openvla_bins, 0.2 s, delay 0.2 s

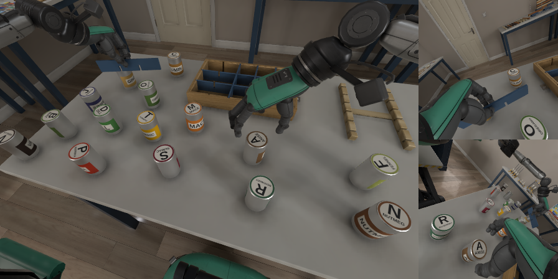R 108 -22 400, 4 59 81, -100 1 4, 74, tips 15 2 124, 24 91 125, 7 92 126, -10 40 66, -21 39 60. L -265 -246 579, 30 49 82, -2 86 -51, 0, tips 15 -39 124, 23 -54 125, 6 -53 125, -10 -42 56, -22 -42 51. Base. Head 17 43. Camera 1243, -5 -61 -79

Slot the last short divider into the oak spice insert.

128 128 128 128 128 128 198 128 128 128 128 128 128 128 128 128 128 128 128 128 128 128 152 126 127 125 112 104 0 128 128 128 128 128 128 128 128 128 128 128 128 128 128 128 128 128 128 128 128
